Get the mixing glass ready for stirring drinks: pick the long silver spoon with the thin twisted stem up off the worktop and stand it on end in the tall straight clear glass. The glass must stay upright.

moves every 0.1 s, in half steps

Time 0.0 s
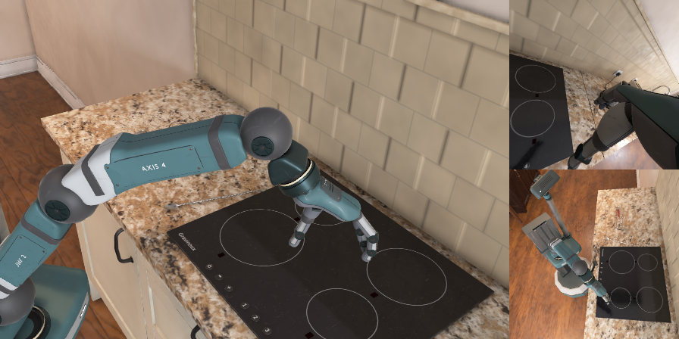C535 R534649413500600500599500484096t515488623i521606624m504606625e426636426

hold
Rm500498500
Ri498500500m500481499
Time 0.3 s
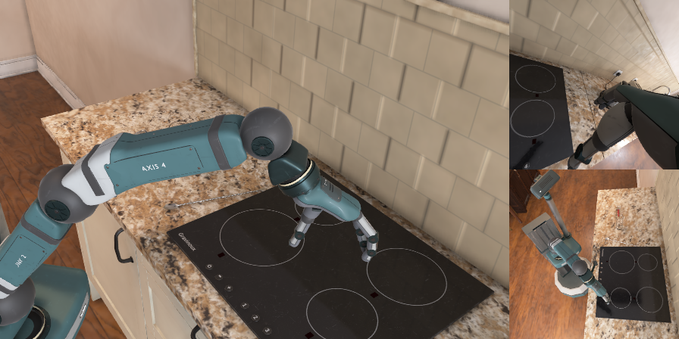C535 R534649413500600500599500484096t515488623i521606624m504606625e426636426

Ri496500500m500456485
Ri495500500m501444462
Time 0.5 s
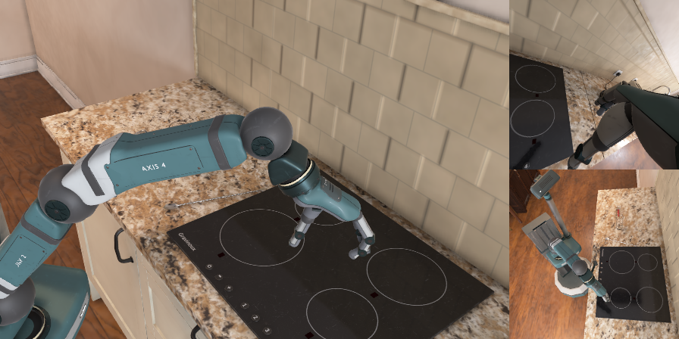C535 R534649413500600500599500484086t515488623i518605624m504573618e426636426

Rm502458456
Ri498500500m502481468
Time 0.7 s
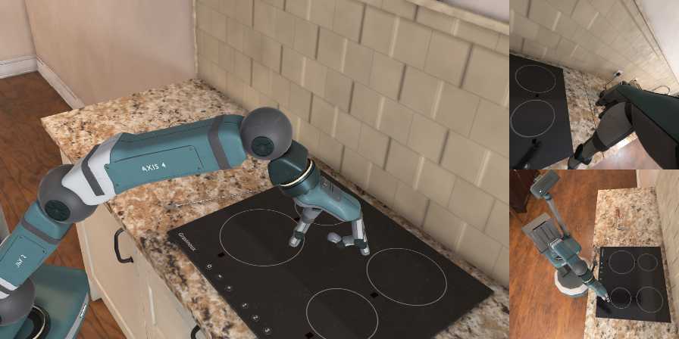C535 R534649413500600500599500484072t515488623i516604624m505545586e426636426

Rm501496486
Rm501499493
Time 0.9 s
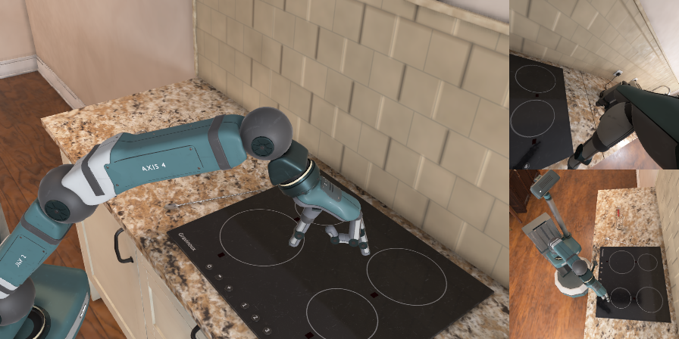C535 R534649413500600500599500484071t515488623i516605624m506544579e426636426

Rt500501500i499499500m500500495
R499504509499496496500t500511501i499489501
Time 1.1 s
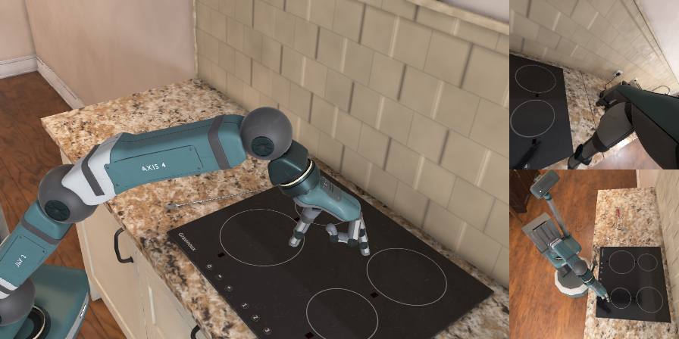C535 R534649413500600500599500485070t515489623i515604624m506544575e426636426

R495508525495492491500t500514501
R486514544493486485500t500514499i500485496
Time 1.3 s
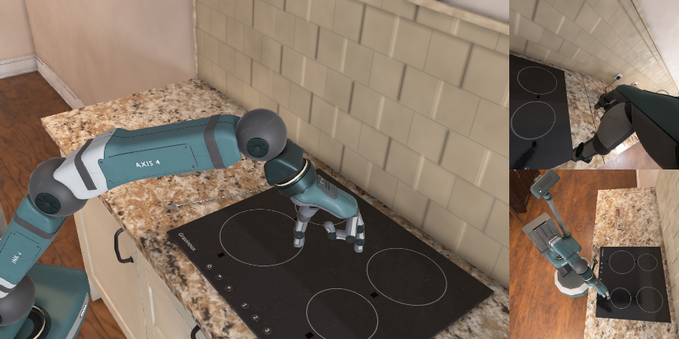C535 R534650415503600498599497487058t515497624i515596625m506544574e423633427

R481522560490480482500t500511493i500487489
R478528572489478478500t500513485i501486483
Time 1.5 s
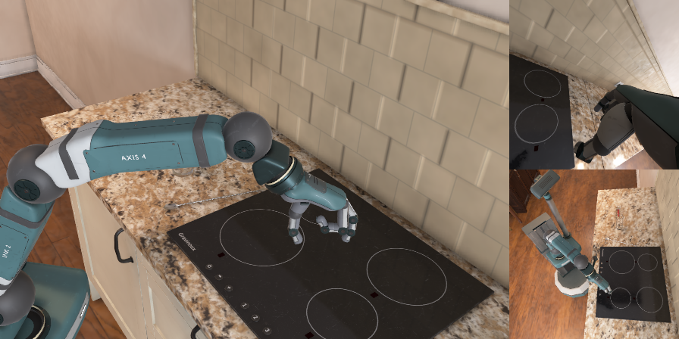C535 R532653423512599494599488497041t515507621i515583618m506544574e414629430

R475530577489476476500t500511485i501489487
R473530575488476474500t501511489i501490493
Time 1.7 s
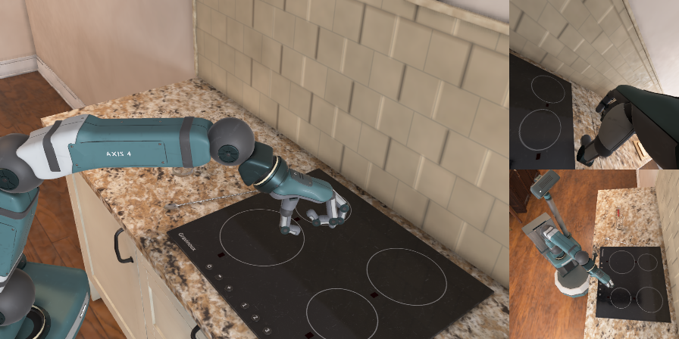C535 R530655429519598492598481504032t516514612i516578609m506544574e405625432

R471532576488476474500t501510495i501494499
R469532576489476476500t501510496i501493497m500500499
